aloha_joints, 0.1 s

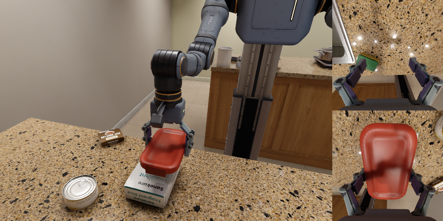R joints 45 5 58 4 -100 -4, 634 -263 114, 4 0 -100, 2 -100 0, 96. L joints 49 0 53 0 -102 0, 641 216 131, 0 0 -100, 0 -100 0, 106. Torso joints 881. Camera 1057 -126 452, -85 -28 -44, -32 95 0
[0.860, 0.000, 0.925, -0.001, -1.783, -0.001, 1.00, 0.780, 0.095, 1.007, 0.075, -1.744, -0.073, 0.91, 0.881]

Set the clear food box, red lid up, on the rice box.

[0.860, 0.000, 0.925, -0.001, -1.783, -0.001, 1.00, 0.790, 0.151, 0.948, 0.110, -1.695, -0.110, 0.84, 0.881]
